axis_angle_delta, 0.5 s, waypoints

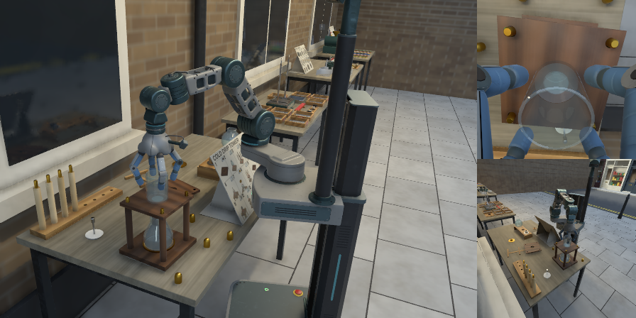R 483 228 274, 0 0 -100, 87 50 0, 85, tips 0 -52 157, 52 0 157, 0 52 157, -52 0 157. Base. Camera 148 1345 835, 6 -92 -39, -99 -9 6

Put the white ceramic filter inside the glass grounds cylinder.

position: 1.0 -0.2 4.4; gripper: 5.8; thumb: 0.0 1.5 0.0; index: -1.5 0.0 0.0; middle: 0.0 -1.5 0.0; ring: 1.5 0.0 0.0
base: 0.0 0.0 0.0
